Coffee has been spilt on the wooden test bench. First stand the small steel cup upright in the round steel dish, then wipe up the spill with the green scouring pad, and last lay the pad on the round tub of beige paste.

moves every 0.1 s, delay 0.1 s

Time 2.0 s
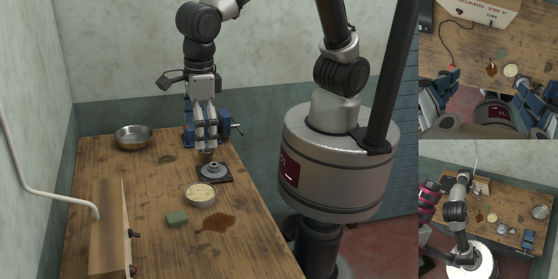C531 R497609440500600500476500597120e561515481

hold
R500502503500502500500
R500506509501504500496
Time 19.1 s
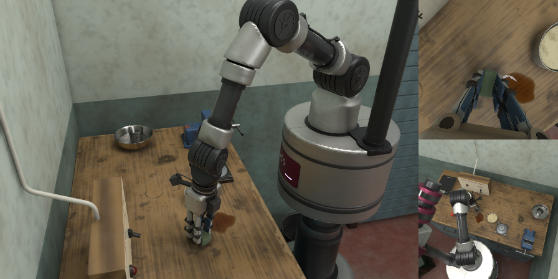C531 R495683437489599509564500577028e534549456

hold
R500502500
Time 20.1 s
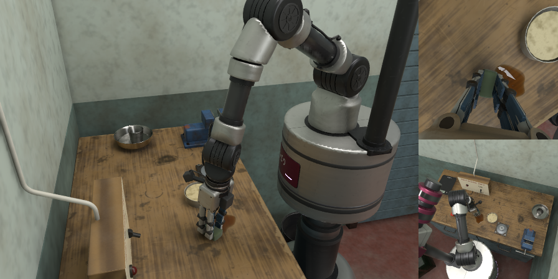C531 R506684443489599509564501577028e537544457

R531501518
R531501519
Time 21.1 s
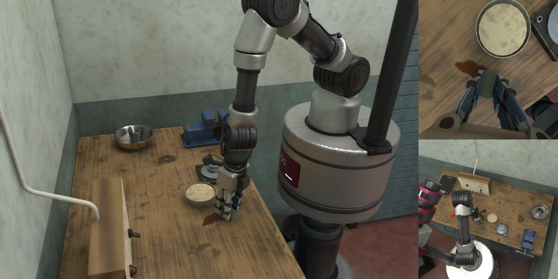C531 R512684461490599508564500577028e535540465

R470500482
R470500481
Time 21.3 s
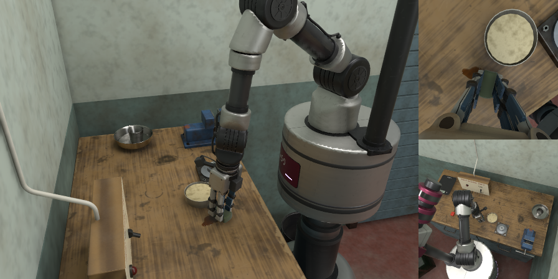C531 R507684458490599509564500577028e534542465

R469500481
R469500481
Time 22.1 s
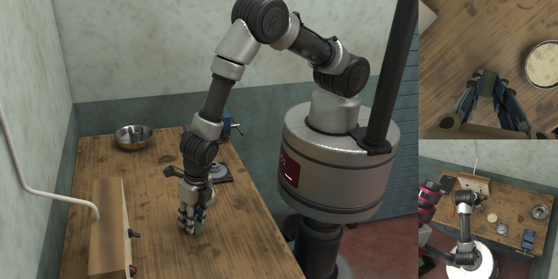C531 R489684447490599509564500577028e530548462

hold
hold
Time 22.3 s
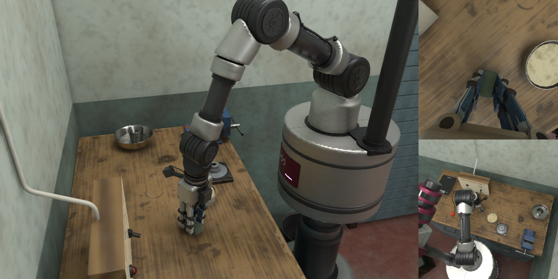C531 R489684447490599509564500577028e530548462

R499495500
R499487500
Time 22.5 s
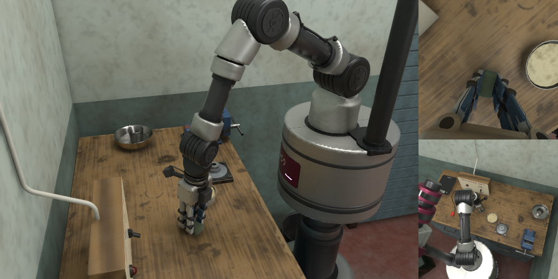C531 R489683447490599509564500577028e530548462

R500473501
R501462503500499500500
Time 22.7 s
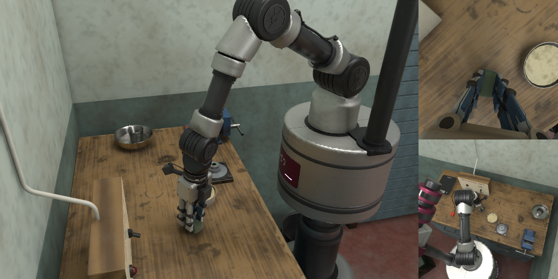C531 R489678447490599509564500577027e532544464

R502456513500494500500
R504458525500489500500
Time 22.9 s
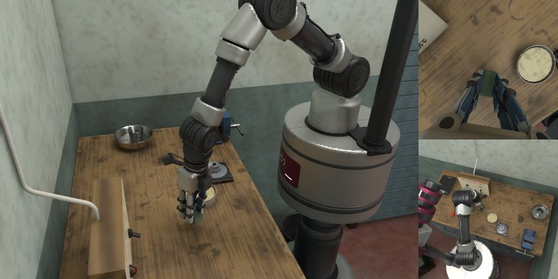C531 R489669448489599508561500579027e536538467

R506470537500485500500
R508483543500482500500
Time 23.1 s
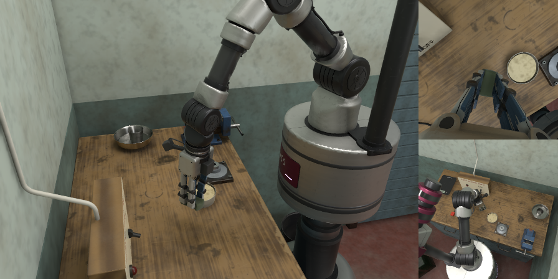C531 R490662455488599507553501585027e539531473

R509494545501481500500
R508500544501481500500
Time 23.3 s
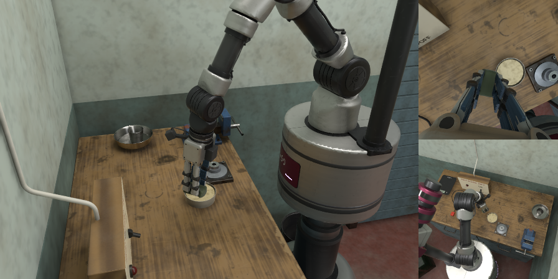C531 R492661465487599505541501591027e541528479

R507511539501483500500
R505521532501486500500
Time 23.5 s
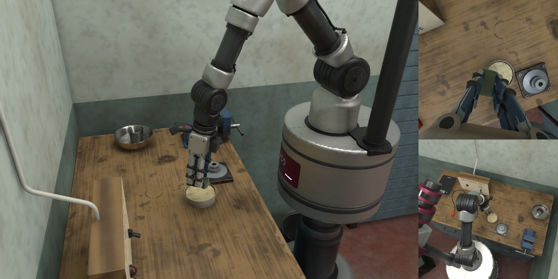C531 R493662473486599503529501596027e540527484

R503523521501491500500
R501517511500495500500
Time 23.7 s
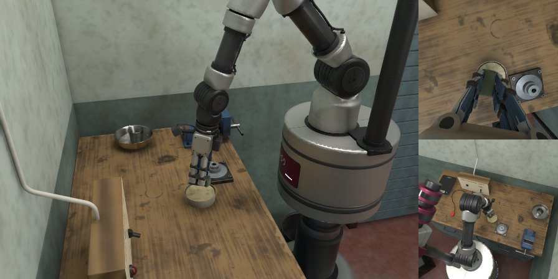C531 R494667478486599503522500598027e536529486

R501508504
hold
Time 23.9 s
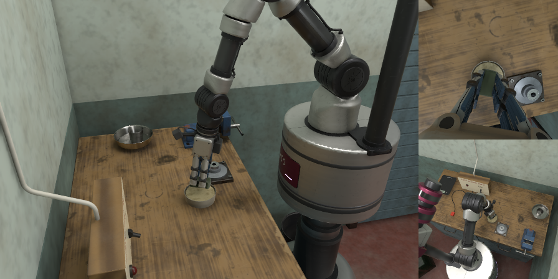C531 R494670479486599502520501598027e535531486

hold
R499503500
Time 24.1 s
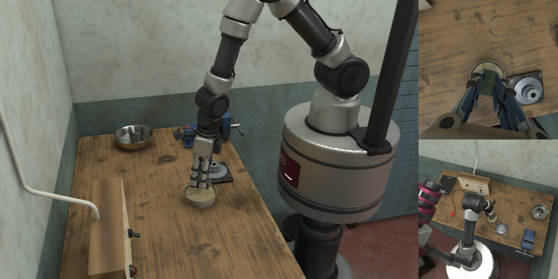C531 R494670479486599502520501598027e535531486

R499508500
R499513500
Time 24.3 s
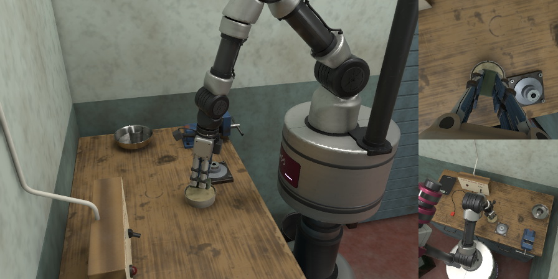C531 R494671479486599502521501598027e534532486

R500516500
R500514500
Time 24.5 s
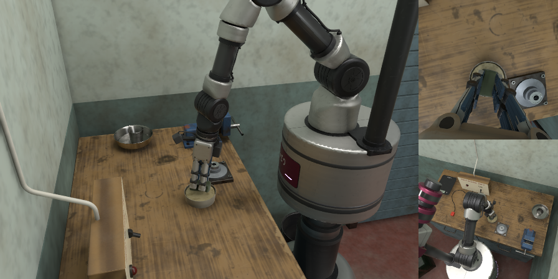C531 R494674479486599502521500598027e532534485

R500511500
R499505500
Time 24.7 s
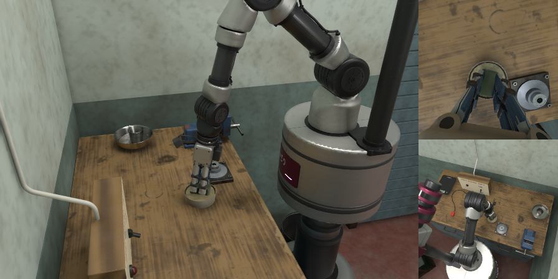C531 R494676479486599502521500598028e530536485

hold
hold
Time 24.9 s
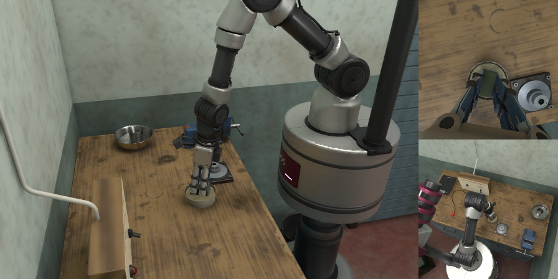C531 R494677479486599502521501598028e530536485

R500501500500500500522
hold
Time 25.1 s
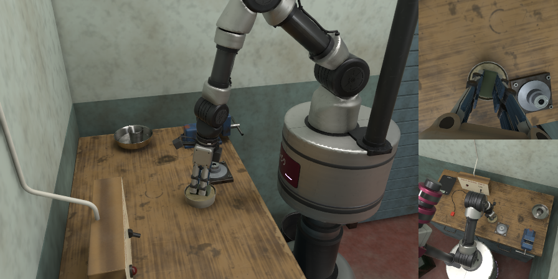C531 R494677479486599502521501598029e530536485

hold
hold
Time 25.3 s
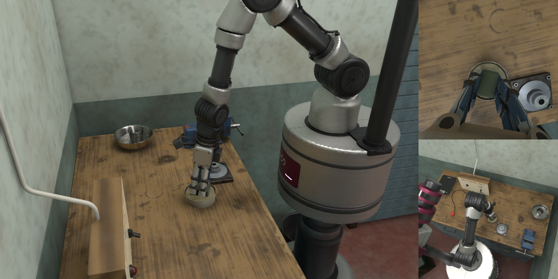C531 R494677479486599502521501598042e530536485

hold
hold
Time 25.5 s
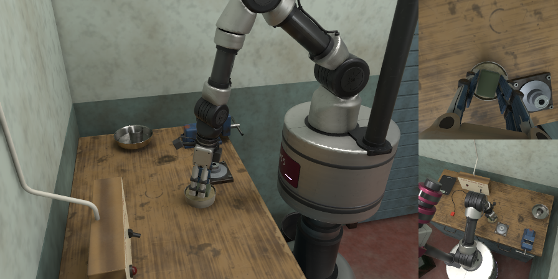C531 R494677479486599502521501598050e530536485

R500499500
R500495500
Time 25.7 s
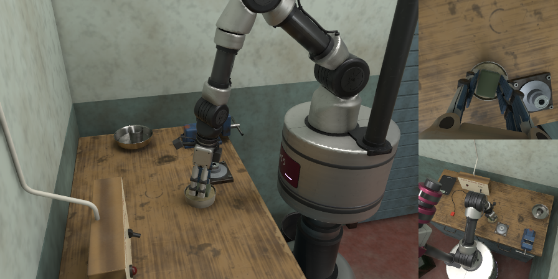C531 R494677479486599502521501598050e530536485

R501490500
R501480500
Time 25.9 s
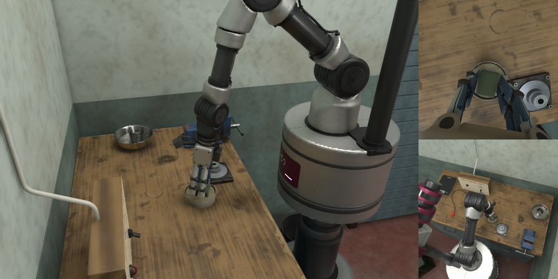C531 R494675479486599502521501598050e531535485

R502471500501500500511
R502460500
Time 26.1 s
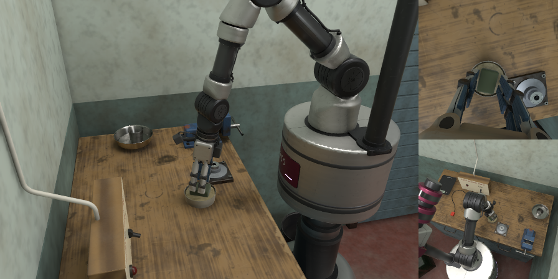C531 R494669479486599503521500598051e535530486

R504456499500500499517
R503457499
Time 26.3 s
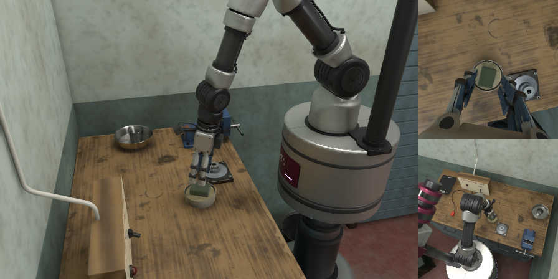C531 R495660479486599503521500598065e542524488

R503464499500500500505
R502475499500500500500
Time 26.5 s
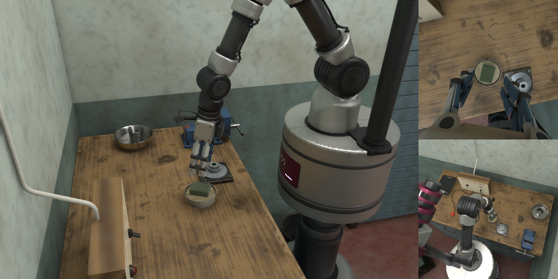C531 R496652479486599503521500598070e548520489

R501485500
R500493500
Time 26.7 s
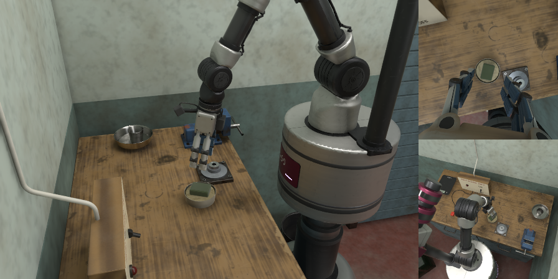C531 R496649479486599503520500598070e550518490

hold
hold
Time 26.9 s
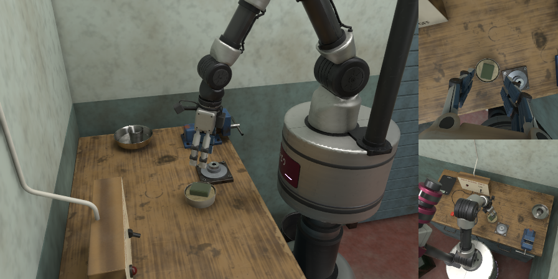C531 R496648479486599503521500598070e551518490

hold
hold
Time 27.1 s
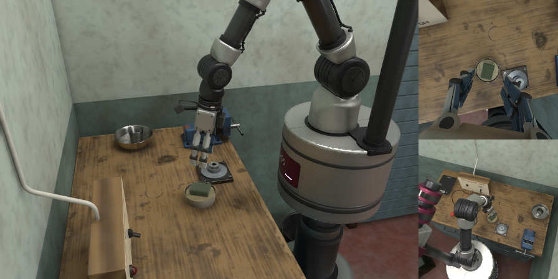C531 R496648479486599503521500598070e551518490

hold
hold
